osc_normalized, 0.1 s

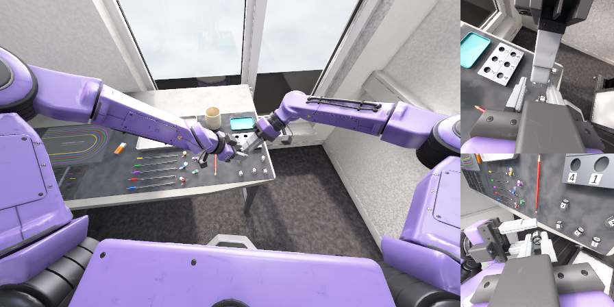R 470 -41 144, -31 64 -71, 30 -64 -71, 18. L 458 -16 128, 30 -64 -71, -90 -43 0, 42. Camera 121 4 619, 55 4 -83, 7 -100 0

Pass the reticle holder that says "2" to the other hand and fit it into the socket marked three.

[0.054, -0.024, -0.014, -0.057, -0.031, -0.014, 0.78, -0.033, 0.073, 0.024, 0.000, 0.000, 0.000, 0.10]
